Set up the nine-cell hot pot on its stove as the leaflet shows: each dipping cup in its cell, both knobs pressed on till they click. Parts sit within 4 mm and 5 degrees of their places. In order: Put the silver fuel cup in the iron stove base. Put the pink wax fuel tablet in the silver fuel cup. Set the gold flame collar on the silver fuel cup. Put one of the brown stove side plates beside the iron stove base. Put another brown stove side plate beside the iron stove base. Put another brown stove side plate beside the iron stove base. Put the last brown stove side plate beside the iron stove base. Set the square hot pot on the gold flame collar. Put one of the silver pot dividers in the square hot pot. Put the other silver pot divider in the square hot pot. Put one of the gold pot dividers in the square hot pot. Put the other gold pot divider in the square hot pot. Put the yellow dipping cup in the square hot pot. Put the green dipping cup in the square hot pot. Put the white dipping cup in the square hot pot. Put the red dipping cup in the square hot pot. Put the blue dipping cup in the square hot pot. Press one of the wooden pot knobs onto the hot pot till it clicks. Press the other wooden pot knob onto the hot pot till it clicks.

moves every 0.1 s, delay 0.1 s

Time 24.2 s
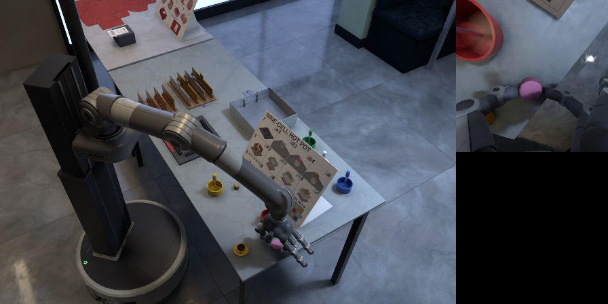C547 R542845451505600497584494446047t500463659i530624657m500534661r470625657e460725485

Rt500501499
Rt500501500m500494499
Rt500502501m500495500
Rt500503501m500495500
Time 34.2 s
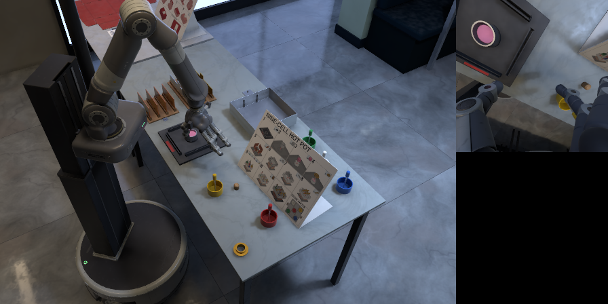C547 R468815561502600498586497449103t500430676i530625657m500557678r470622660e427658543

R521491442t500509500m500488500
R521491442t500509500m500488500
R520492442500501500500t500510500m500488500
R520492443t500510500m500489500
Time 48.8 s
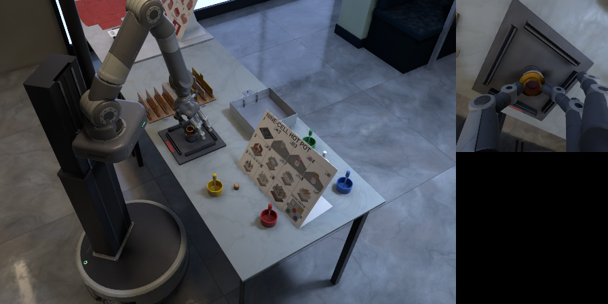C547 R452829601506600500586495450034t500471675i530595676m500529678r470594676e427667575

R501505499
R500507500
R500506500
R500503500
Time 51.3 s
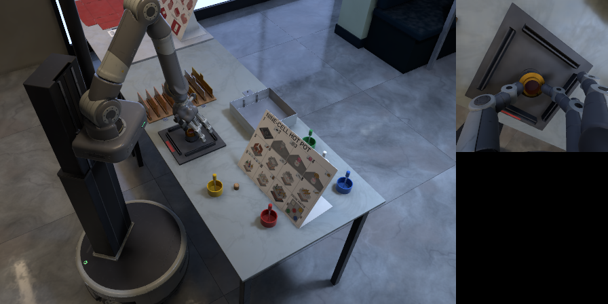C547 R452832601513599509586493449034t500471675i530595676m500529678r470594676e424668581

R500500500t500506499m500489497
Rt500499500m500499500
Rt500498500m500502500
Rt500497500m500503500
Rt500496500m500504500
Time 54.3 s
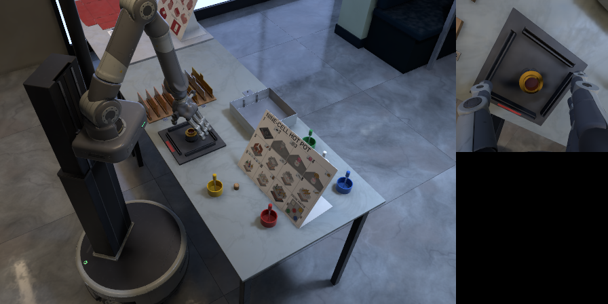C547 R452828601513599508586493449152t500408676i530589681m500590678r470591678e422665576

R499476500t500511500i500490497m500489499
R499475499t500509499i500496497m500490499r500490499
R500481500t500507499i500492498m500489499r500489499
R500491500t500507500i500490500m500488500r500489500
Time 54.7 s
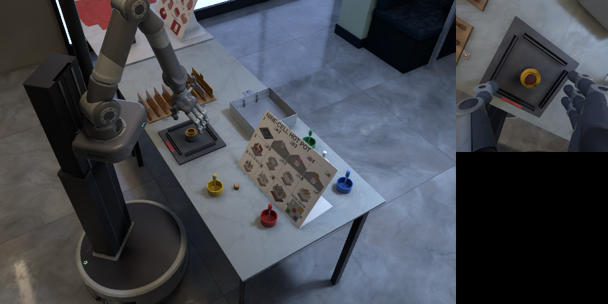C547 R452818601514599509586493449129t500422676i530577678m500574678r470575678e417659568

Rt500507500i500489500m500488500r500488500
Rt500507500i500488500m500487500r500487500
Rt500508500i500489500m500488500r500488500
Rt500508499i500488500m500488500r500488500
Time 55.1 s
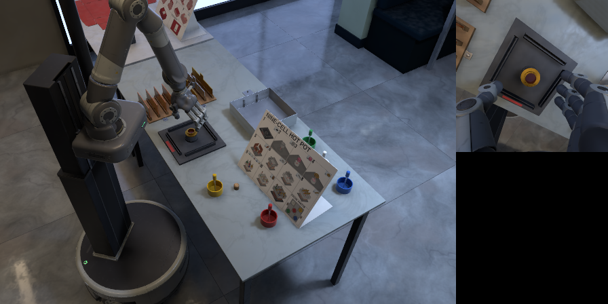C547 R452817601513599509586493449106t500430676i530562678m500559678r470559678e416657566

Rt500509499i500488500m500488500r500488500 B499500499
Rt500509500i500488500m500488500r500488500 B494500492
Rt500510500i500488500m500488500r500488500 B486500482
Rt500511500i500488500m500488500r500488500 B476501470
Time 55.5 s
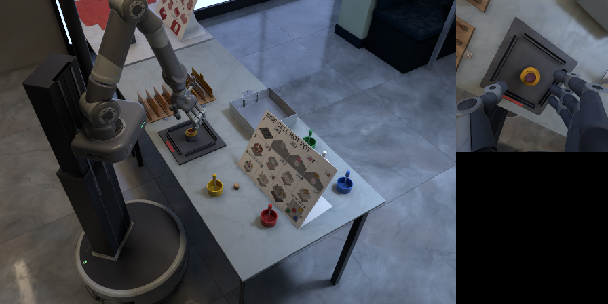C547 R452817600513599508585493448082t500439676i530548678m500544678r470545678e416657565

Rt500511500i500488500m500488500r500488500 B467501459
R500500499t500512500i500488500m500488500r500488500 B460502450
Rt500512500i500488500m500488500r500488500 B453502441
Rt500512500i500488500m500488500r500488500 B448503435
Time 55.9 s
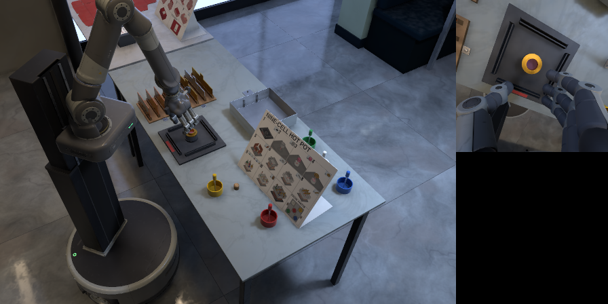C547 R445817592514599506577493437055t500452676i530534678m500530678r470531678e405657563

Rt500512500i500488500m500490500r500489500 B443504429
Rt500512500i500494500m500495500r500495500 B440504425
Rt500512500i500494500m500497500r500496500 B439504425
R500499500t500512500 B439504424
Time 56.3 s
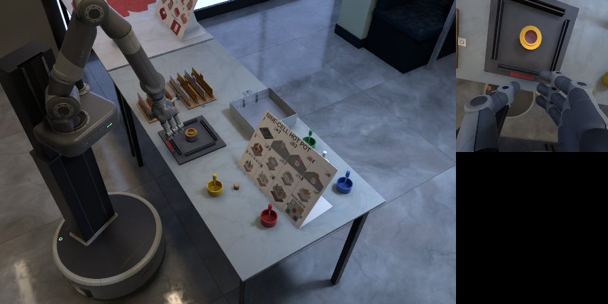C547 R430817582515599503562493421031t500465676i530522678m500520678r470520678e386658562

Rt500512500 B440505425
Rt500502499i500497499m500498499r500498499 B443504428
Rt500501500i500499500m500499500r500500499 B447504435
Rt500502500i500499500r500499500 B452503441
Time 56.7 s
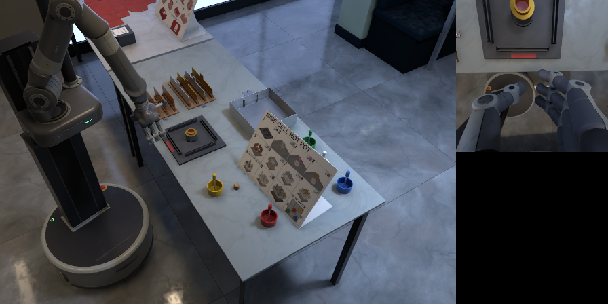C547 R413816575516599500542493410020t500475676i530518678m500518678r470518678e366657566

Rt500508498i500497499m500498499r500498499 B458503449
Rt500512496i500494498m500495498r500495499 B465502458
R501501500t500502500i500501500m500501500r500501500 B474502468
Rt500501500i500501500m500500501r500500501 B483501480
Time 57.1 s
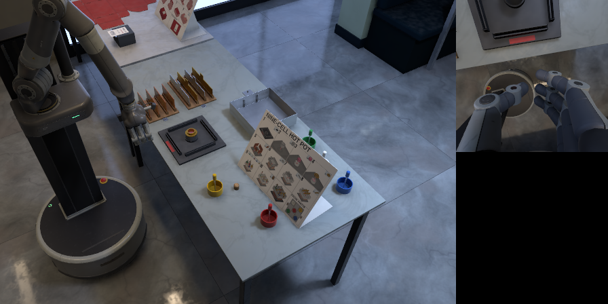C547 R402816573516599497528493404009t500483674i530515677m500515677r470515677e352657572

R501500500t500496502i500504501m500503501r500503501 B492501491
Ri500502501m500502501 B494501504
Rt500498501 B488501520
R499500501t500499501 B477500539
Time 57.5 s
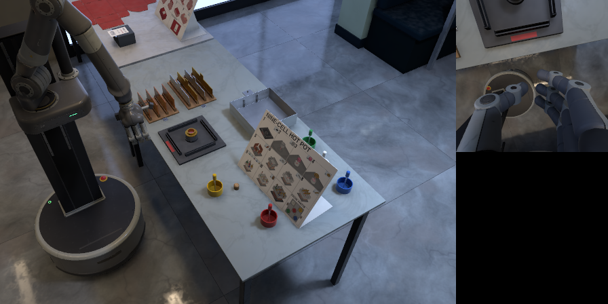C547 R400817575515599497527493404015t500480675i530518678m500518678r470518678e349657575

R499499504 B469499555
Re500500499 B467499562
B469499558
B476499547
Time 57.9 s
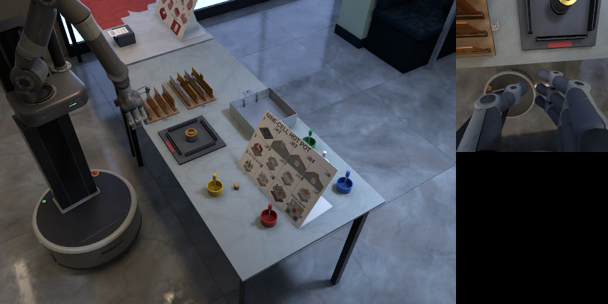C547 R393816603516599499540493409016t500479676i530518678m500518678r470518678e344657591

B486500530
R500501499
R501501496
hold
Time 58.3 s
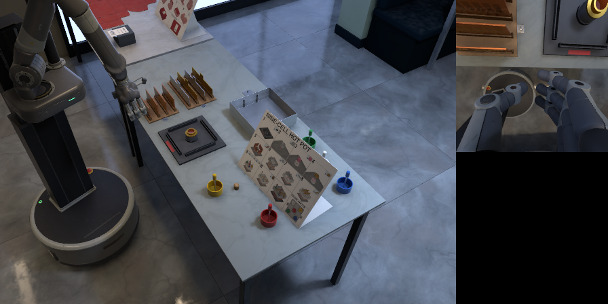C547 R389817614516599500547493412016t500479676i530518678m500518678r470518678e340657602

hold
hold
hold
R500500500
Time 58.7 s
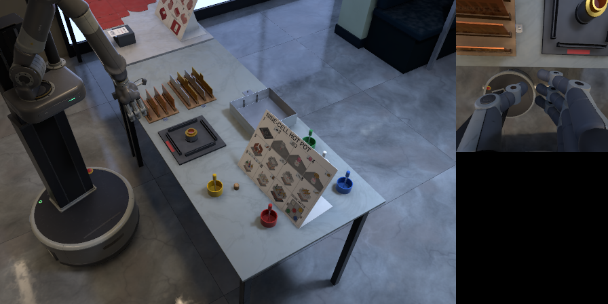C547 R389817613516599500547493412016t500479676i530518678m500518678r470518678e341657601

hold
hold
R503499506500495500500
R508499514499489501500
R513498523498481501500
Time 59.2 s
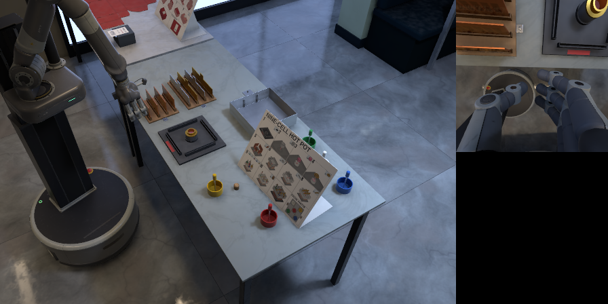C547 R390816614516599501549493413016t500479676i530518678m500518678r470518678e341658601

R517498531498475501500
R519497535498472502500
R520497536497470501500
R521497537497470501500
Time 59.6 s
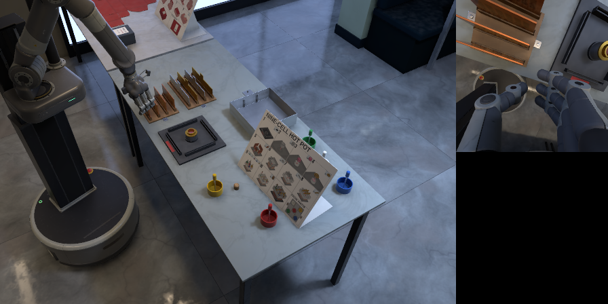C547 R397815627513599503576492436016t500479676i530518678m500518678r470518678e346661601

R520497538498470501500
R521497537498470500500
R520497537498470499500
R520497538498470499500
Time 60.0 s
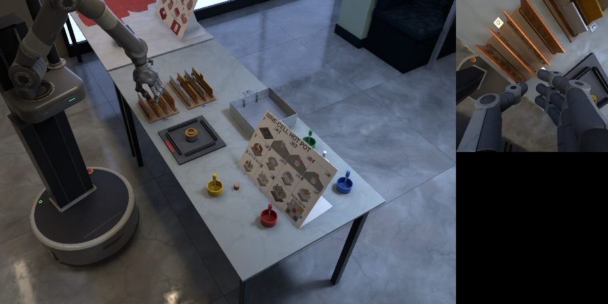C547 R406814643510599504597491477016t500479676i530518678m500518678r470518678e354666602

R520498538498470499500
R520500537498470499500
R519501535498471498500
R516506529498477498500
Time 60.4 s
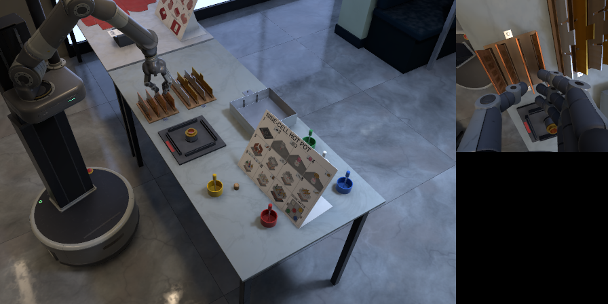C547 R415813660509599505597490523016t500479676i530518678m500518678r470518678e362674605

R511511522499483498500
R506520511500491499500
R502527503e513517504
R500527499
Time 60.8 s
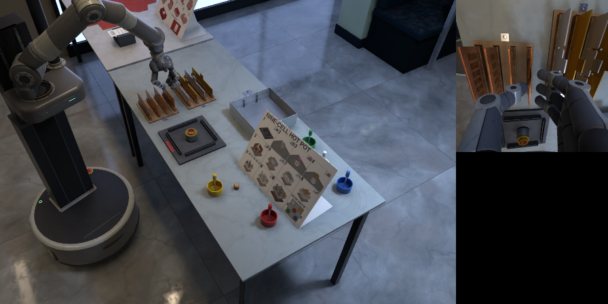C547 R420819670510599505587489548016t500479676i530518678m500518678r470518678e369682609

R500522499
R499512500
hold
hold
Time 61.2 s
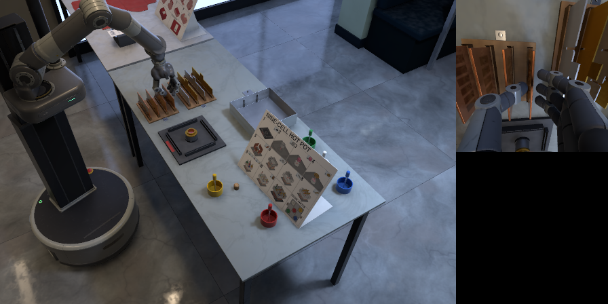C547 R420828670510599506587489548016t500479676i530518678m500518678r470518678e373688611

hold
R500500500500499500500t500504500i500495500m500495500r500496500
Rt500505500
Rt500505500i500494500m500494500r500496500
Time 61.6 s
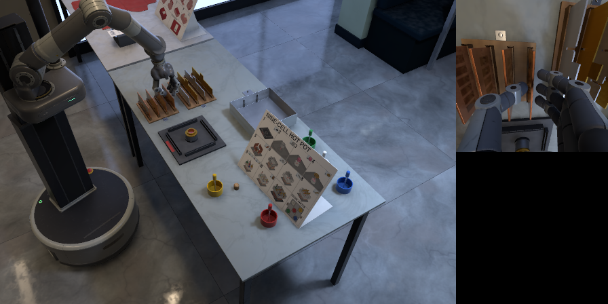C547 R420828670510599506587489549014t500480676i530518678m500518678r470517678e373688611

Rt500505500i500494500m500494500r500495500
Rt500505500i500494500m500494500
Rt500505500i500494500m500494500r500495500
Rt500500499i500499499m500499499r500495500
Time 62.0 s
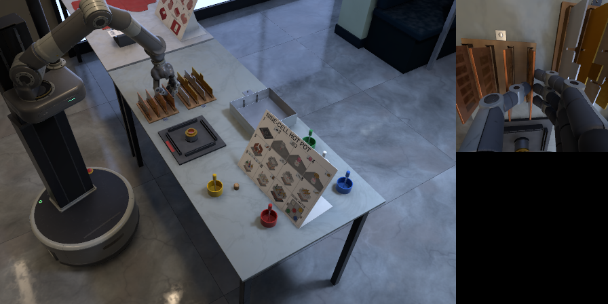C547 R420828670510599506586489549002t500485676i530511679m500511679r470512678e373688611

Rt500504498i500497498m500497498r500499499
Rt500510495i500495497m500495497r500498498
Rt500515493i500492497m500493497r500496497
Rt500515493m500492497r500494497
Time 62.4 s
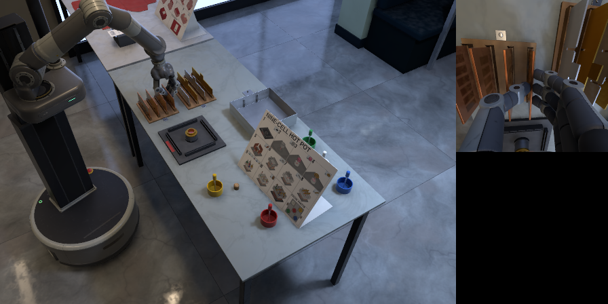C547 R420828670510599506587489549000t500486676i530509678m500509678r470510678e373688611

Rr500494498
Rt500514494
hold
Rr500495498
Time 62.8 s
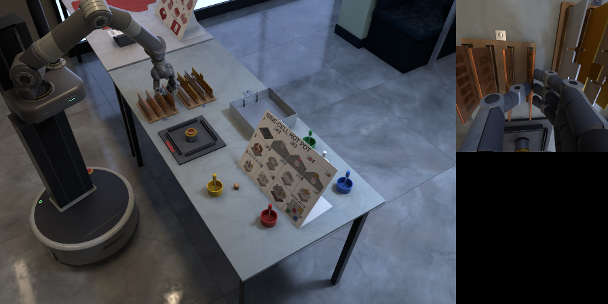C547 R420828670510599506587489549000t500487675i530509678m500509678r470509677e373688611

R500498499
R500491499
R500482500
R499475500
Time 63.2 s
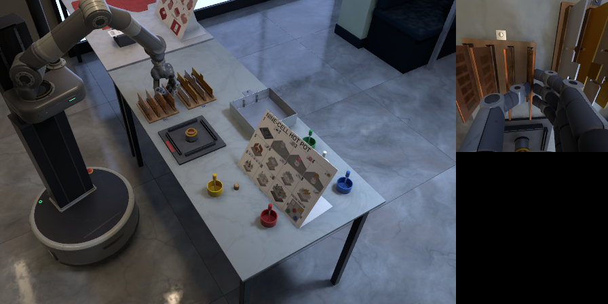C547 R420827670510599506587489549000t500487675i530509678m500509678r470509677e372687610

R500473498500502500500
R507477486500507500500
R514483472500514500500
R521488459500521500500
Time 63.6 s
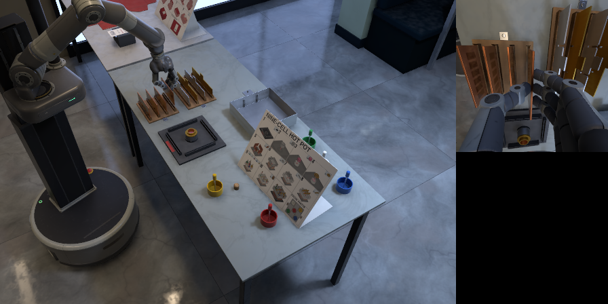C547 R422816667511599505589488545000t500487675i530509678m500509678r470510677e368680607

R525489450500525500500
R527491447500527500500
R528492446500528500500
R527493446500528500500
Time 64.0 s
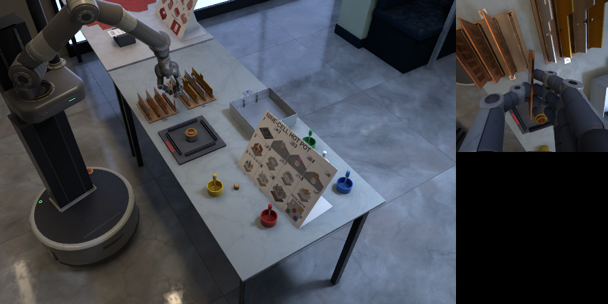C547 R432812647512599501599488510000t500487675i530509678m500509678r470510677e366677600

R527493446500527499500e501501483
R527493446499527499500e503504484
R527494446499528500500e504506487
R527494447500528500500
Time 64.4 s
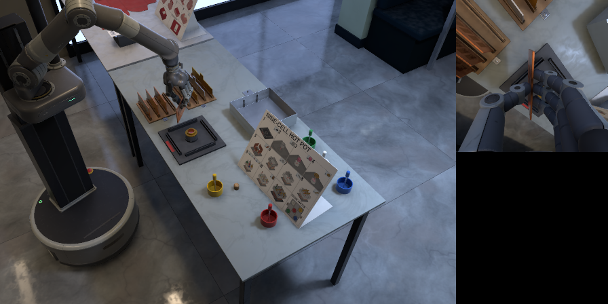C547 R444809623512599496594488469000t500487675i530509678m500509678r470510677e366678592

R528494446499527499500
R528496446499527499500
R527499447500527499500
R525504452500525499500
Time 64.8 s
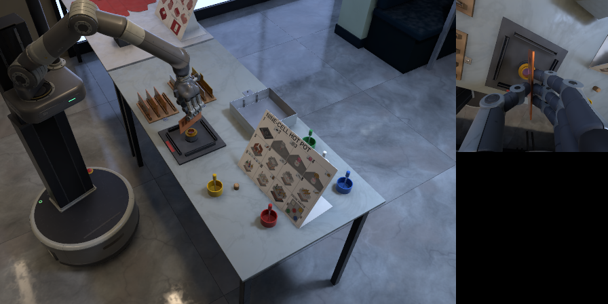C547 R456807599509599491573487433000t500487675i530509678m500509678r470510677e370682588

R521510460499520499500
R512519476499512500500
R505525490499505500500
R501526498
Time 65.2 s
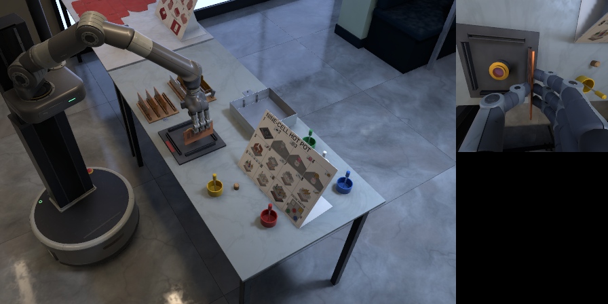C547 R465811582506599489549487414000t500487675i530509678m500509678r470510677e376692584

R500522500
R499512501500500499500
hold
hold
